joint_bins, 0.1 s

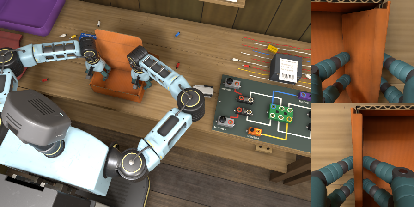R joints 93 34 -101 94 -89 80 150, 491 -122 53, 0 0 -100, 0 100 0, 3, tips 18 -13 131, 19 6 130, -19 5 130, -19 -14 131. L joints 87 30 -96 91 -93 82 153, 492 93 42, 0 0 -100, -1 100 0, 33, tips 19 25 131, 19 -24 132, -19 -25 132, -19 23 131. Torso joints 614. Base. Camera -65 -378 1181, 38 14 -91, 26 -96 -4

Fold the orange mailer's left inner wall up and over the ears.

128 128 128 128 128 128 128 0 128 128 128 128 128 128 128 128 128 128 128 128 128 128 128 128 128 128 128 8 128 120 126 128 140 123 128 140 123 128 115 123 128 128 128 128
